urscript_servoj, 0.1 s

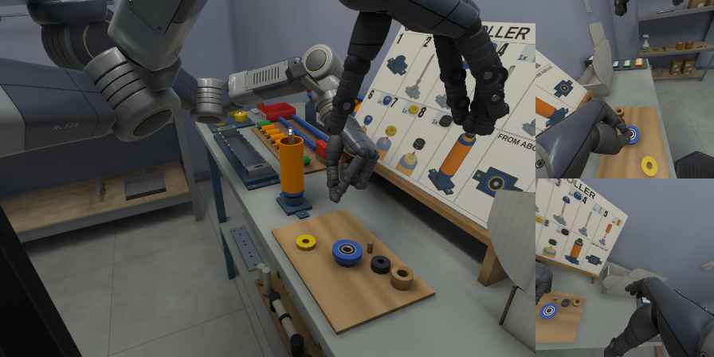R joints -65 82 50 100 -70 -98 -24, 490 -57 307, 0 0 -100, 100 0 0, 96, tips 15 -12 123, 21 106 124, 4 106 125, -13 107 122, -28 104 102. L joints 53 58 -72 90 92 -75 -10, 468 121 119, -33 -34 -88, -70 71 -1, 0, tips 12 -43 124, 17 -50 125, 6 -44 71, -10 -40 63, -21 -40 56. Torso joints 602. Base. Camera 379 -351 412, -4 88 -48, 100 1 -7
servoj([-1.1263, 1.4331, 0.8646, 1.7477, -1.2138, -1.7111, -0.4170]) # right
rq_move(0) # right
set_thumb([0.015, -0.012, 0.123]) # right
set_index([0.021, 0.106, 0.124]) # right
set_middle([0.004, 0.106, 0.125]) # right
set_ring([-0.013, 0.107, 0.122]) # right
set_little([-0.028, 0.104, 0.102]) # right
servoj([0.9326, 1.0121, -1.2636, 1.5651, 1.5983, -1.3055, -0.1672]) # left
rq_move(255) # left
set_thumb([0.012, -0.043, 0.124]) # left
set_index([0.017, -0.050, 0.125]) # left
set_middle([0.006, -0.044, 0.071]) # left
set_ring([-0.010, -0.040, 0.063]) # left
set_little([-0.021, -0.040, 0.056]) # left
set_torso([0.602])
set_base([0.000, 0.000, 0.0000])

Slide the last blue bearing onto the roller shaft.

servoj([-1.1256, 1.4329, 0.8654, 1.7473, -1.2129, -1.7103, -0.4170]) # right
servoj([0.9938, 0.9697, -1.3073, 1.6660, 1.4778, -1.2173, 0.0105]) # left
set_thumb([0.016, -0.053, 0.119]) # left
set_index([0.020, -0.040, 0.121]) # left
set_middle([0.006, -0.044, 0.069]) # left
set_ring([-0.010, -0.040, 0.061]) # left
set_little([-0.020, -0.040, 0.056]) # left
set_base([0.000, 0.000, -0.0001])
